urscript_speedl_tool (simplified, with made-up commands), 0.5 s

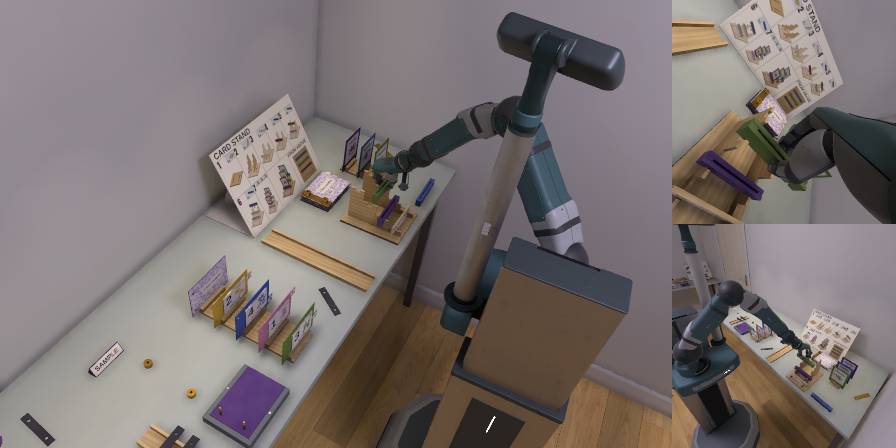R 229 1119 1359, 15 96 25, -83 -2 56, 13, tips 16 32 124, 20 59 126, 4 61 125. Base. Camera 1279, 5 69 72, 100 -7 0

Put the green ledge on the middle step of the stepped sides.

speedl(in_tool([0.003, 0.039, 0.062, -0.02, 0.00, 0.03]), a=5)
rq_move(255)
set_thumb([-0.003, 0.000, 0.000])
set_index([0.000, 0.000, 0.000])
set_middle([0.000, 0.000, 0.000])
set_base([0.000, 0.000, 0.000])
